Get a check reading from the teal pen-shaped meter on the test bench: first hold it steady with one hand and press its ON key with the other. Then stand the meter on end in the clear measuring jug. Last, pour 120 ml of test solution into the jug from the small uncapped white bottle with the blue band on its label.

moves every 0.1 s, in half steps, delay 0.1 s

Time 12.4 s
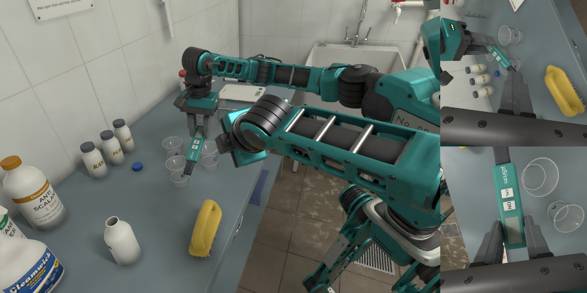C536 R477607408493600497402493520033e527582460 L496587366471565570525576440000e564545276

R500494453495446494500e479482475 L445550547531500514500
R499492456493450495500e478484473 L458540547518500509500
R499494461493456495500e481486474 L471532545509500505500
R499494470496466495500 L482520536
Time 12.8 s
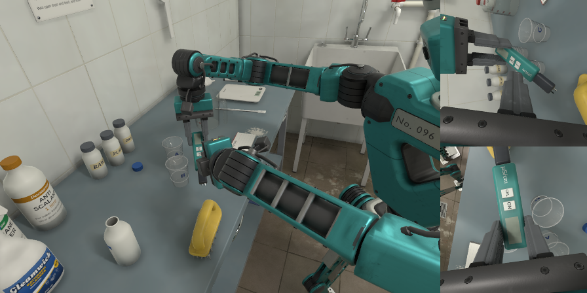C536 R477606399499600493401498484033e522578454 L485598374466545582518589459000e556567280

R498496479496476497500 L489512523
R499498489497488499500 L494508512
R501500497
hold
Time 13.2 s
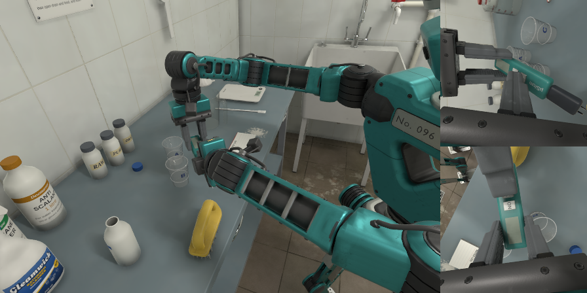C536 R476605393504599490408500461033e519577450 L481602382465543583517590461000e554571286

hold
L497498508
L494498516
L493500521
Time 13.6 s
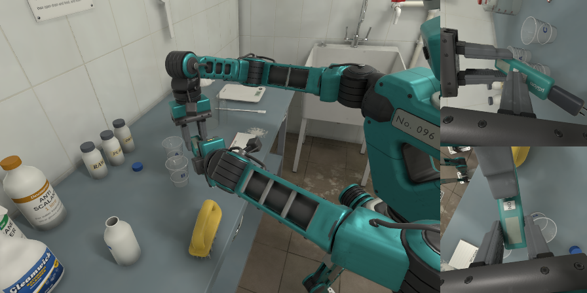C536 R476605393504599490408500461033e519577450 L481602382465543583517590461000e553571286

L491504522
L493508517
L496510511
L497512504
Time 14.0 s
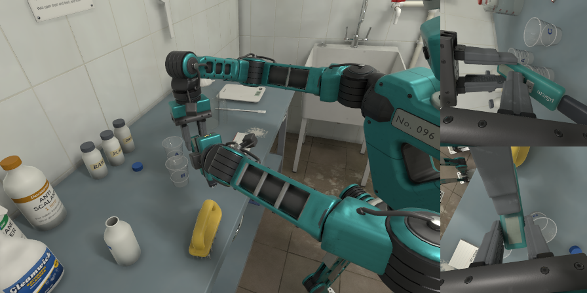C536 R476605393504599490408500461033e519577450 L479602386465543583517590461000e552573291

L497512504
L499508503
L500502500
L502494495
